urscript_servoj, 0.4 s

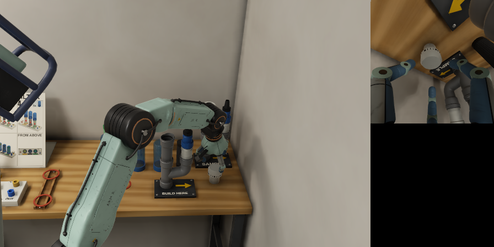R joints 25 17 83 15 48 -69, 571 -223 106, 36 -5 -93, 75 61 26, 78, tips 0 -47 146, 40 24 147, -41 23 147. Torso joints 85. Base. Camera -528 -415 896, 83 24 -50, 30 -95 4
servoj([0.4408, 0.3007, 1.4521, 0.2669, 0.8344, -1.2018])
rq_move(116)
set_thumb([0.000, -0.047, 0.146])
set_index([0.040, 0.024, 0.147])
set_middle([-0.041, 0.023, 0.147])
set_torso([0.085])
set_base([0.000, 0.000, 0.0000])

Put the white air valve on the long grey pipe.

servoj([0.4327, 0.3529, 1.4856, 0.2839, 0.7508, -1.2231])
set_index([0.041, 0.024, 0.147])
set_middle([-0.040, 0.023, 0.146])
set_base([0.000, 0.000, -0.0001])
